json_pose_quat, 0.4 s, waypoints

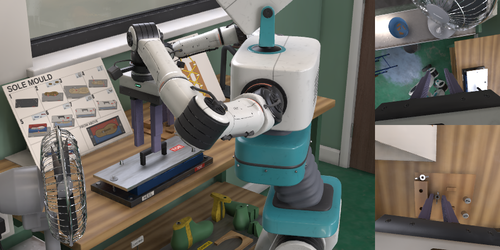R 489 -444 33, 0 0 -100, -86 52 0, 26. L 300 320 288, 1 0 -100, 91 -42 0, 45. Base. Camera -152 1599 887, 25 -89 -38, -97 -26 -1
{"right": {"position": [0.489, -0.444, 0.033], "rotation": [0.001, 0.491, -0.871, 0.001], "gripper": 0.026}, "left": {"position": [0.300, 0.320, 0.288], "rotation": [0.002, 0.844, 0.536, 0.002], "gripper": 0.045}, "base": [0.000, 0.000, 0.000]}

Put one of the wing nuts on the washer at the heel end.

{"right": {"position": [0.489, -0.445, 0.021], "rotation": [0.000, 0.491, -0.871, 0.001], "gripper": 0.000}}
